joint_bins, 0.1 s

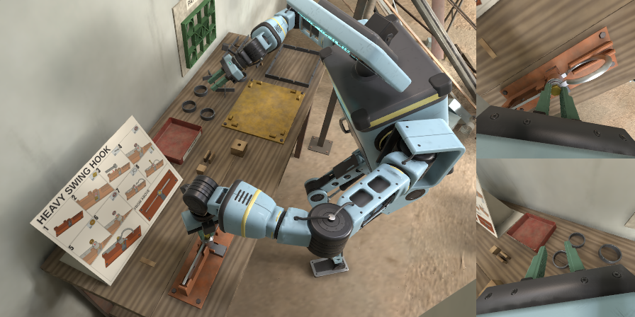R joints 109 78 -86 128 -139 49 58, 551 -326 160, 80 14 -58, 18 -98 0, 35. L joints 120 37 -93 70 -89 88 -40, 627 285 98, 0 0 -100, -96 -28 0, 18. Torso joints 384. Base. Camera 604 755 1001, -9 -63 -77, -99 14 1

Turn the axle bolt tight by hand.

128 128 128 128 128 128 128 80 130 128 124 128 131 126 88 0 128 128 128 128
